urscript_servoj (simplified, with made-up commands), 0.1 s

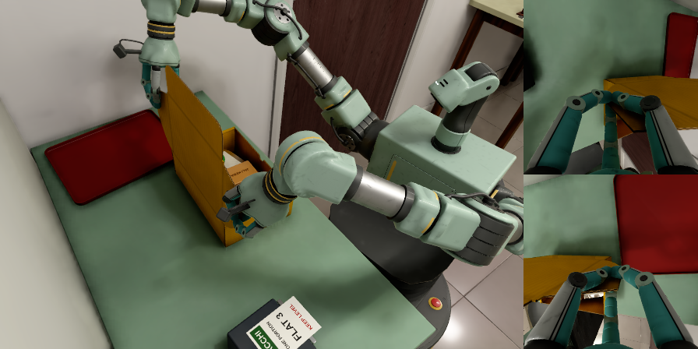R joints -14 133 11 57 -71 110 -96, 454 -546 203, 33 16 -93, -64 -68 -35, 0, tips 0 -5 146, 6 4 146, -10 6 146. L joints 124 -6 -94 50 -79 93 -37, 532 -172 175, 13 -46 -88, 33 -81 48, 1, tips 0 9 145, 7 -2 144, -9 -5 146. Torso joints 47. Base. Camera 832 153 768, -51 -46 -73, -71 70 4
right: servoj([-0.2436, 2.3213, 0.1956, 0.9873, -1.2460, 1.9179, -1.6824])
right: rq_move(255)
right: set_thumb([0.000, -0.005, 0.146])
right: set_index([0.006, 0.004, 0.146])
right: set_middle([-0.010, 0.006, 0.146])
left: servoj([2.1699, -0.0969, -1.6361, 0.8713, -1.3844, 1.6292, -0.6526])
left: rq_move(252)
left: set_thumb([0.000, 0.009, 0.145])
left: set_index([0.007, -0.002, 0.144])
left: set_middle([-0.009, -0.005, 0.146])
set_torso([0.047])
set_base([0.000, 0.000, 0.0000])

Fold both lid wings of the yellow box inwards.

right: servoj([-0.2142, 2.3387, 0.1655, 1.0316, -1.2591, 1.9062, -1.5485])
right: rq_move(239)
right: set_thumb([0.000, 0.010, 0.137])
right: set_index([-0.013, -0.007, 0.132])
right: set_middle([0.011, -0.006, 0.133])
left: servoj([2.1936, -0.0953, -1.6507, 0.9049, -1.3879, 1.6356, -0.5148])
left: rq_move(255)
left: set_thumb([0.000, 0.002, 0.141])
left: set_index([-0.004, 0.003, 0.138])
left: set_middle([0.004, 0.003, 0.138])
